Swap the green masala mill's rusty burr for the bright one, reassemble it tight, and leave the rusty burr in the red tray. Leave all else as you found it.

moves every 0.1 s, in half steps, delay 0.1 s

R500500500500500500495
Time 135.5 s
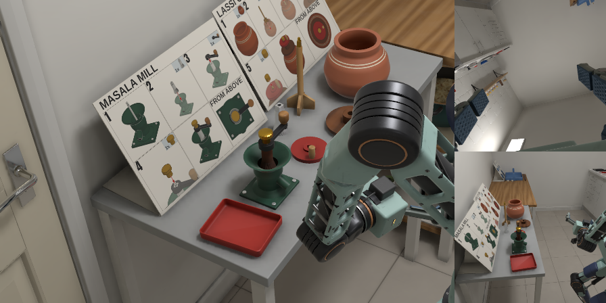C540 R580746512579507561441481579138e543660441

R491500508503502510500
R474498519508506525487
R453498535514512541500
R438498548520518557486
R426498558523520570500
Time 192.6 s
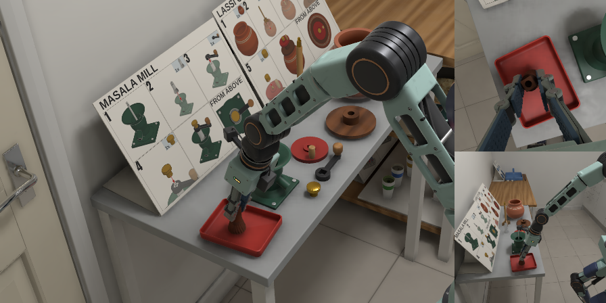C540 R485788539473594522564500577023e549660479

hold
hold
R500498500
hold
hold
hold
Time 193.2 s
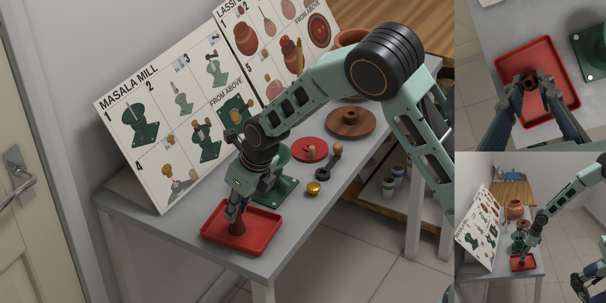C540 R485789539473594522564500577023e549661480

R500500500501500502518
R500500500
hold
hold
R500492500
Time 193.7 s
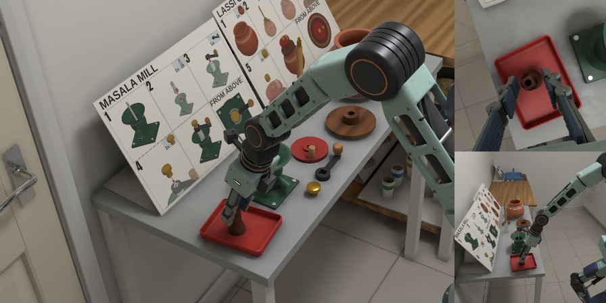C540 R485789539472593523564500577042e549661480

R500472500
R503448500
R503424500
R501408502500500497500
R504396507
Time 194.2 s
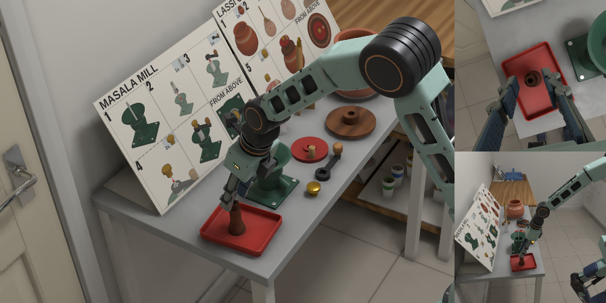C540 R485779539472593523564500577042e553657475

R508400525500504500500
R518418555500508500500
R526450580500512500503
R529480599500514500500
R533504603501516502500
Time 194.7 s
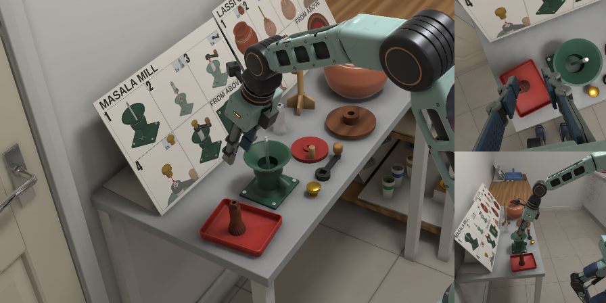C540 R488756550474593524568500574042e560653473

R534512608501516502500
R533512603503516500500
R534514605503516500500
R534516608504516502500
R533514606503516503503
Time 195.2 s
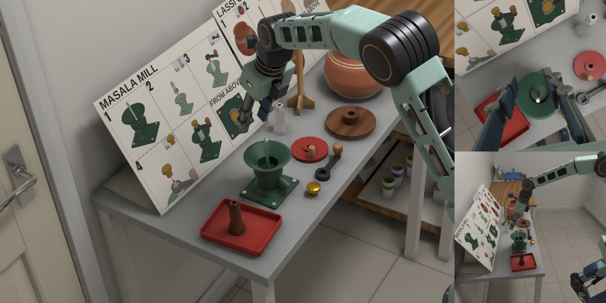C540 R498759581478593529578500562045e555661487

R534514605501516502500
R534514605503516500500
R534514605504516502500
R534514605504516502500
R530522598503516503500
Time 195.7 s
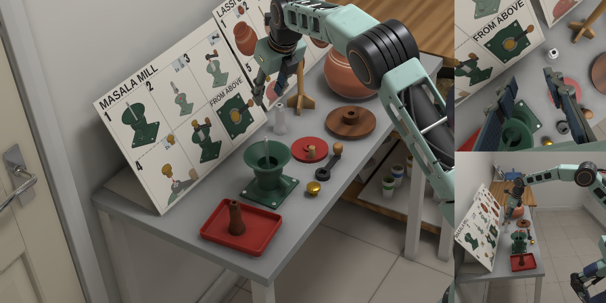C540 R507762609481593533587500550048e553674505

R525544581501514502500
R517556557503508500503
R507552530
R502534509
R500514500
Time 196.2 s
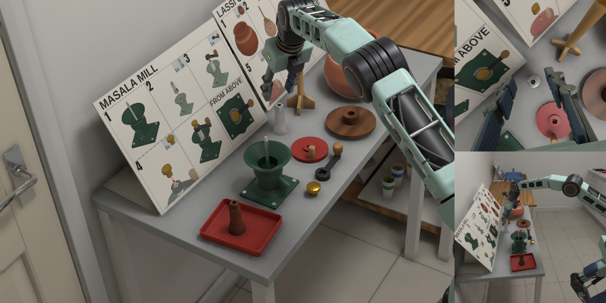C540 R512774625484592535590500543051e553691519

R497504500
hold
hold
hold
hold
R503520497500502500500
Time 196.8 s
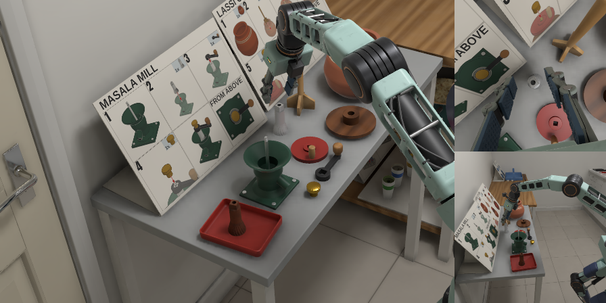C540 R512775625483592535590500543051e553691519

R505540496
R502556499
R500558500
R500550500
R500534500
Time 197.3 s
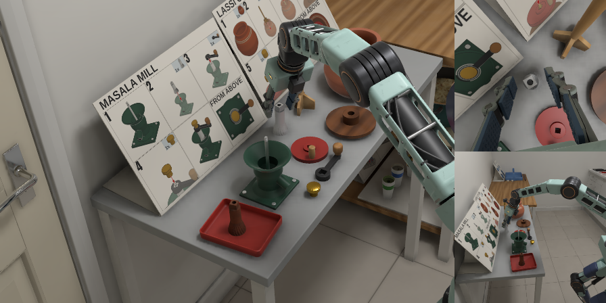C540 R512787625484592536591500542051e552694520

R500518500
hold
hold
R500498500498500501462
hold
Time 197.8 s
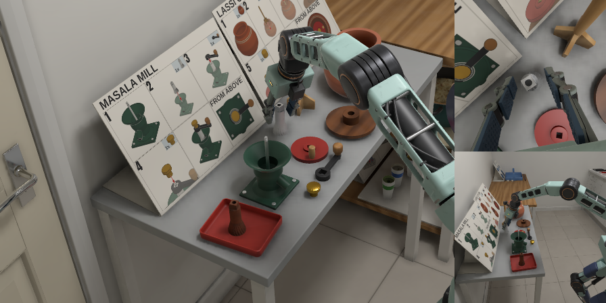C540 R512791625484592536591500542051e551696521

R500500500500500500500
hold
hold
hold
hold
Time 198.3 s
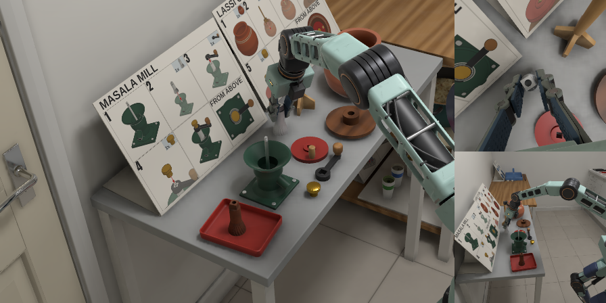C540 R512791625484592535591500542024e552696521

hold
R500478497
R499452493e497476484
R496424477500498500500e497452469
R492414457500494500500
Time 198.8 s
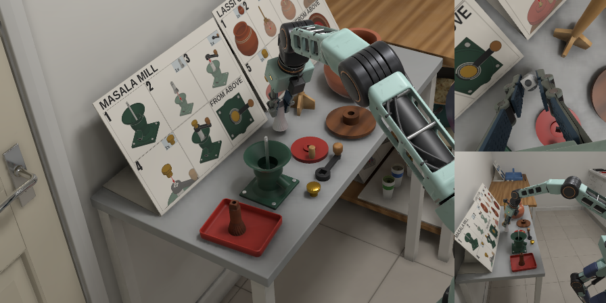C540 R512784623483592535591500542023e551694520

R490418435500492500500
R487430419500490500500
R484436411500488500500
R485436408500488500500
R486438409499490498500
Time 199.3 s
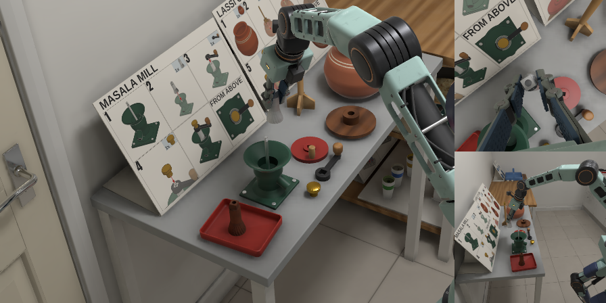C540 R509766606480592535587500549023e553673504

R486440412497490500500
R484438411497490500500
R486438409499488498500
R484450414500488500500
R486466422498490501500
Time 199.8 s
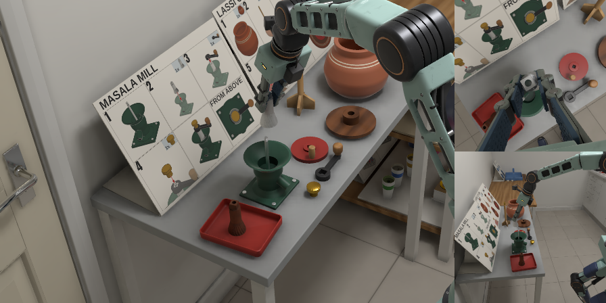C540 R505748580477592532581500558023e560657485

R493496451
R497520481499498498500
R497522497
hold
hold
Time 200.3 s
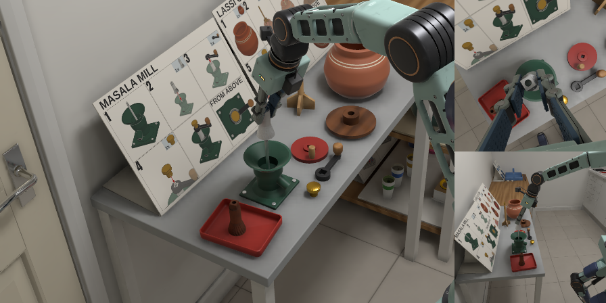C540 R503749571476592531579501561023e563653478

hold
R501500502
R501502502
R500504500
R500506500
R500506500
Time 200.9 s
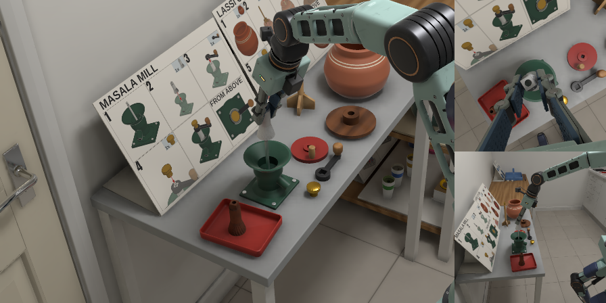C540 R503750571476592531579501561023e563654479

R502508499
R500508497
R499508498
R500508500
hold
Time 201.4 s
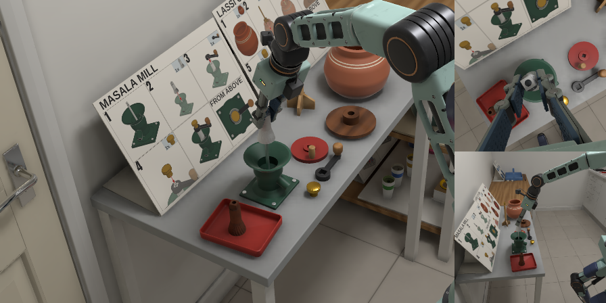C540 R503752571476592531579501561023e563654479

R500500500
hold
hold
R500516500
R500534500
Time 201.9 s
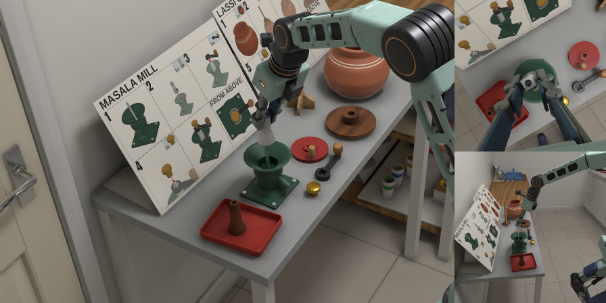C540 R503753571476592531579501561023e562654479

R500546500
R502550499501500502500
R500554500
R500554500
R499542498
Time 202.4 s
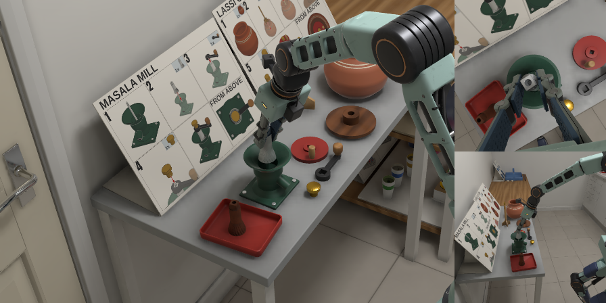C540 R503766571475592531579501561023e559657483

R499532498
R499524498
R500518500
R500508500
hold
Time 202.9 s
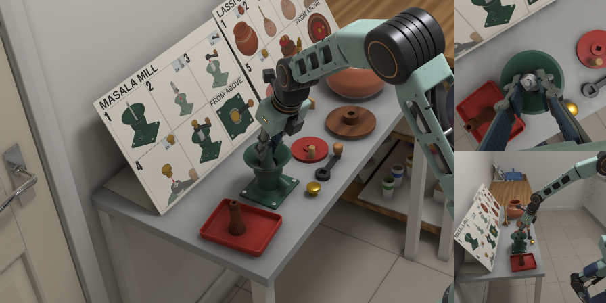C540 R503775571475592531579500561023e557659487

hold
R500502500498500501517
hold
hold
hold
hold
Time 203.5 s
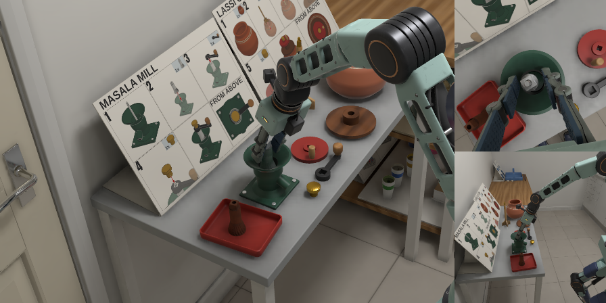C540 R503775571475592531579501561041e557659487

R500500500
R500490500
R500470500
R500446500
R503428500
R520426504499514498504
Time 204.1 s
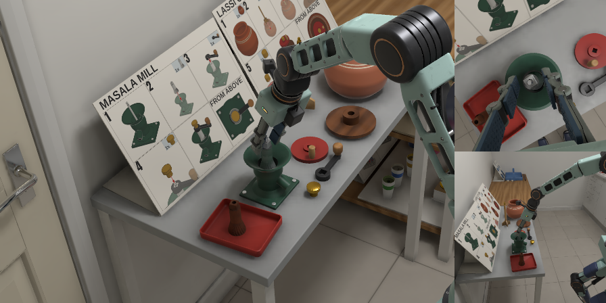C540 R503767571475592531579501561041e559658485

R550444513495538497500
R572472520492558497508e488498476
R587504525492568497500e475508490
R591530527492572497504e467516504
R587548525492568497500
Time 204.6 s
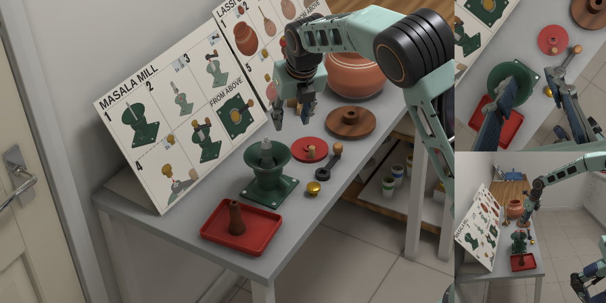C540 R520758576491594533598502520052e559655478

R572564520492558497500
R554582514495544497500
R531588508499526498500
R514588504
R504572499500502500503
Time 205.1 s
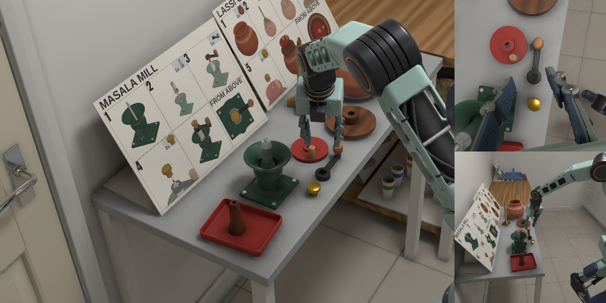C540 R535778580506596529598500479054e549663486

R502552499
R500530500
R500512500
hold
hold
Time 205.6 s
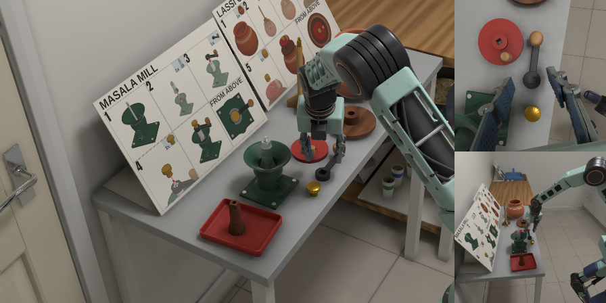C540 R535788580506596529598500479057e546668491

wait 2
R499514498
R496530498
R496542498499500498500
R497544500
R500536500
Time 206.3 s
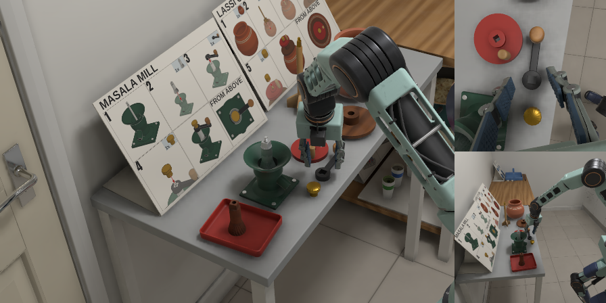C540 R535793580507596529598500479057e544671492

R502526499
R500514500
hold
hold
R500498500500500500463
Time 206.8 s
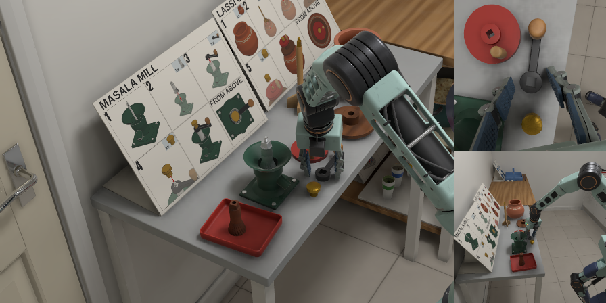C540 R535800580507596529598499479057e543674495

hold
hold
hold
hold
hold
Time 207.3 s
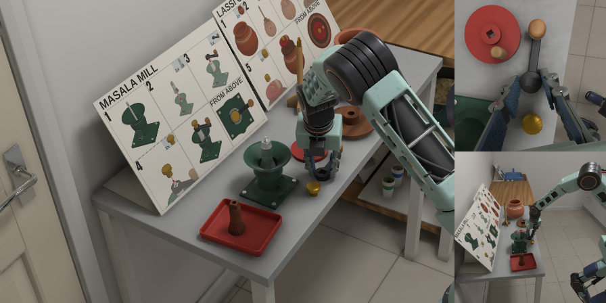C540 R535799580507596529598499479035e543674495

hold
hold
R500478500
R502452499
R502422499
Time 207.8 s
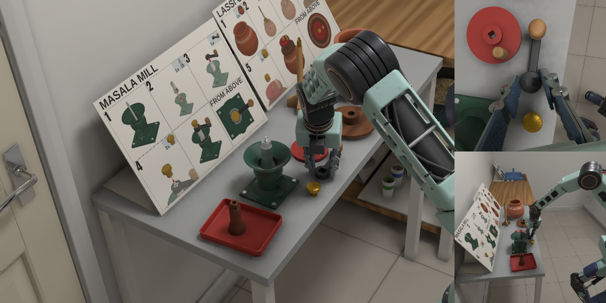C540 R535796580507596528598499479035e543673494

R500404500
R487394498502500499500
R476396494502502496500
R454408489502500493500
R432422485502500493500
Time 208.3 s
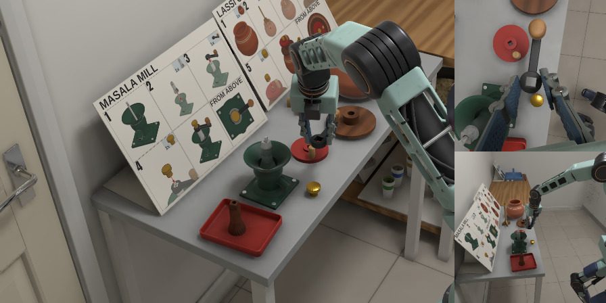C540 R532773579507595529598499479035e548663484

R415444480501500492500
R405458478501500492500e452524478
R405470478502498490500
R415476480503498492500
R441496487
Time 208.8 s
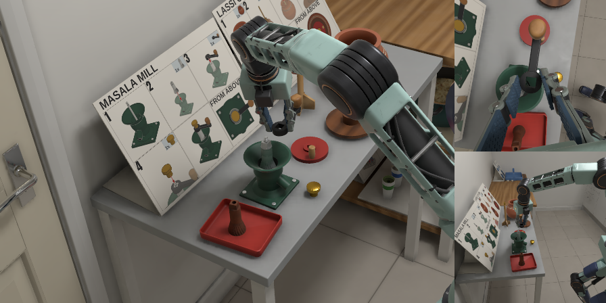C540 R510758573514594530598492479035e539667477

R471516493
R492516499500500500500
hold
R500500500
hold
hold
